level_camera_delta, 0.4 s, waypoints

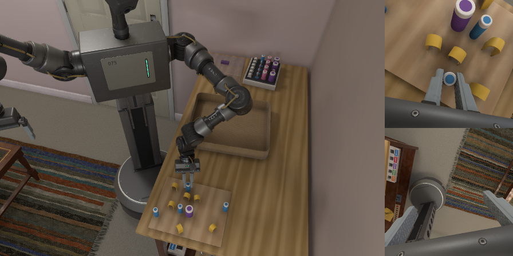R -590 723 576, 0 100 0, -96 0 -29, 110. L -14 1137 648, 3 87 -50, -100 0 -7, 20. Base. Camera 1194, 0 75 66, 100 -1 0

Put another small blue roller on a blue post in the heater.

R500500500 L510458505500496499494 B500500500
